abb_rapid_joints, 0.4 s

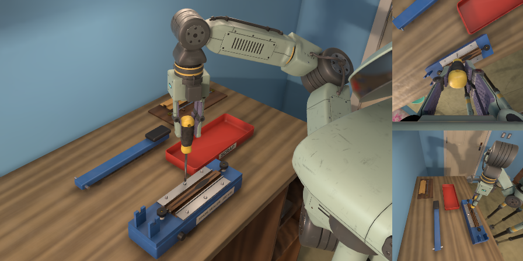R joints 44 118 -60 106 127 -107 -91, 579 130 248, 0 0 -100, -23 -97 0, 31. Torso joints 604. Base. Camera -90 548 793, 68 -45 -57, -53 -85 4
MoveAbsJ [43.9,118.4,-60.1,106.2,127.4,-106.8,-90.9], vmax, fine, tool0;
g_MoveTo 30.9;
Set_torso [604.5];
Set_base [0.0,0.0,0.0];

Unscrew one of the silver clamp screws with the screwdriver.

MoveAbsJ [44.5,119.3,-60.3,106.3,128.1,-106.0,-36.6], vmax, fine, tool0;
g_MoveTo 21.8;
Set_torso [603.7];
Set_base [-0.1,-0.2,0.0];
